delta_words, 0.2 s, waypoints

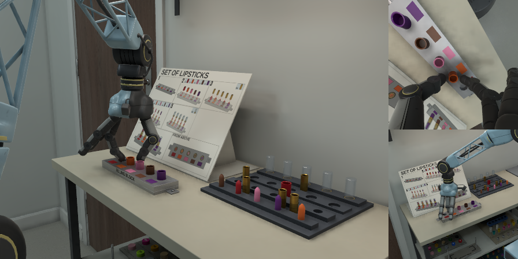R -172 278 987, -6 100 0, -100 -6 5, 30, tips 0 -28 176, 30 120 161, 0 25 178, -30 120 161. Camera 327, 0 21 98, 100 0 0

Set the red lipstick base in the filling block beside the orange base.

R right 8 up 24 near 7 tipaway 0 close 1t500501500i500504496m500501500r500505496
